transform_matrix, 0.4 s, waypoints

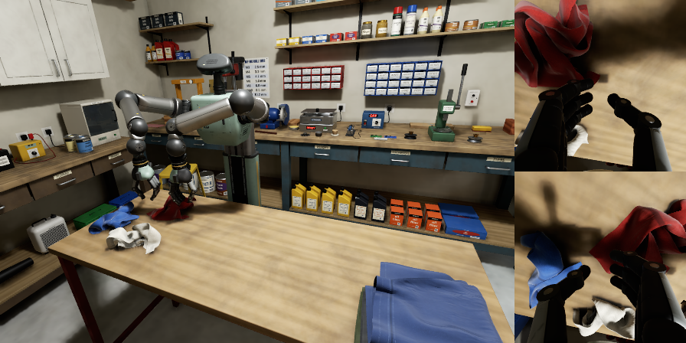R 572 -104 934, -1 1 -100, -49 87 1, 29, tips 0 -24 145, 23 23 146, 0 22 146, -23 22 146. L 547 91 938, 0 0 -100, -24 97 0, 22, tips 0 20 145, 23 -19 147, 0 -19 146, -23 -18 146. Base. Camera 1333 844 1463, -83 -42 -37, -43 90 -5
right matrix: -0.872 -0.490 -0.006 0.572 -0.490 0.872 0.006 -0.104 0.003 0.008 -1.000 0.934; gripper: 0.029; thumb: 0.000 -0.024 0.145; index: 0.023 0.023 0.146; middle: 0.000 0.022 0.146; ring: -0.023 0.022 0.146
left matrix: -0.971 -0.241 -0.003 0.547 -0.241 0.971 -0.001 0.091 0.003 0.000 -1.000 0.938; gripper: 0.022; thumb: 0.000 0.020 0.145; index: 0.023 -0.019 0.147; middle: 0.000 -0.019 0.146; ring: -0.023 -0.018 0.146
base: 0.000 0.000 0.000

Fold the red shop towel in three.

right matrix: -0.920 -0.391 -0.002 0.579 -0.391 0.920 0.009 -0.109 -0.002 0.009 -1.000 0.904; gripper: 0.030; thumb: 0.000 -0.024 0.144; index: 0.023 0.022 0.146
left matrix: -0.874 -0.486 -0.002 0.547 -0.486 0.874 -0.007 0.081 0.005 -0.005 -1.000 0.909; ring: -0.023 -0.019 0.146
